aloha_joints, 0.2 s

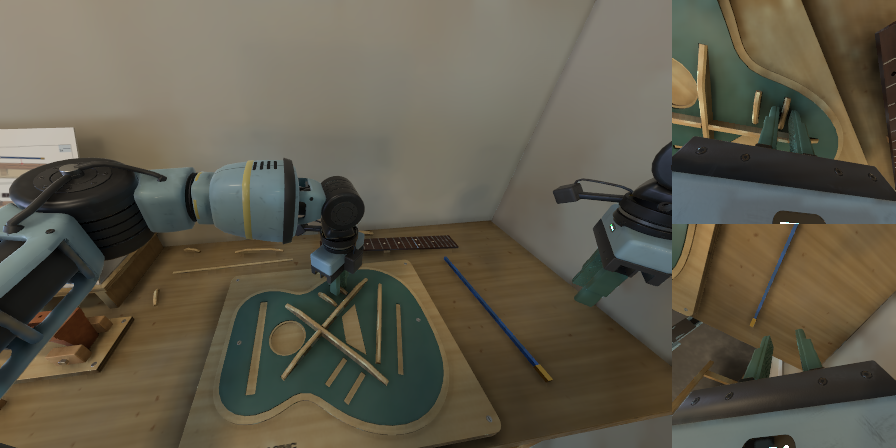R joints 148 56 -110 100 -74 92 -21, 503 -333 125, 0 0 -100, 88 -47 0, 33. L joints 128 19 -103 89 99 -81 -50, 531 64 18, 1 0 -100, 89 -46 1, 15. Torso joints 388. Base. Camera 208 15 410, 81 14 -57, 17 -99 0
[2.240, 0.340, -1.794, 1.557, 1.731, -1.406, -0.866, 0.14, 2.582, 0.986, -1.924, 1.750, -1.283, 1.600, -0.366, 0.30, 0.388, 0.000, 0.000, 0.000]

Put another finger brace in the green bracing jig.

[2.243, 0.343, -1.792, 1.558, 1.733, -1.410, -0.868, 0.19, 2.582, 0.985, -1.924, 1.750, -1.283, 1.600, -0.366, 0.30, 0.388, 0.000, 0.000, 0.000]
